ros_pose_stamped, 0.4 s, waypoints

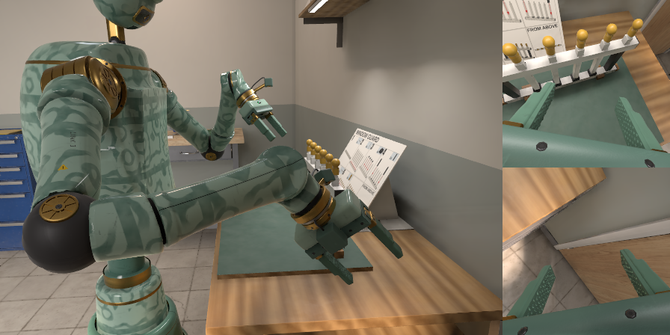R 525 -388 168, 68 1 -73, 70 -32 64, 83. L 437 142 305, 60 -34 -73, -50 -87 0, 76. Base. Camera 319 -891 455, 4 97 -23, 100 -5 -3
right_pose: {position: {x: 0.5246, y: -0.3880, z: 0.1678}, orientation: {x: 0.754, y: 0.545, z: 0.299, w: 0.211}}
right_gripper: {position: 0.0831}
left_pose: {position: {x: 0.4374, y: 0.1422, z: 0.3053}, orientation: {x: 0.897, y: -0.242, z: 0.357, w: 0.094}}
left_gripper: {position: 0.0763}
base: {forward: 0.0000, left: 0.0000, turn_left: 0.000}

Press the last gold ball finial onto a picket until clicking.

right_pose: {position: {x: 0.5238, y: -0.3882, z: 0.1678}, orientation: {x: 0.754, y: 0.545, z: 0.299, w: 0.211}}
right_gripper: {position: 0.1100}
left_pose: {position: {x: 0.4160, y: 0.1484, z: 0.3054}, orientation: {x: 0.900, y: -0.241, z: 0.351, w: 0.096}}
left_gripper: {position: 0.1043}
base: {forward: 0.0000, left: -0.0001, turn_left: 0.000}
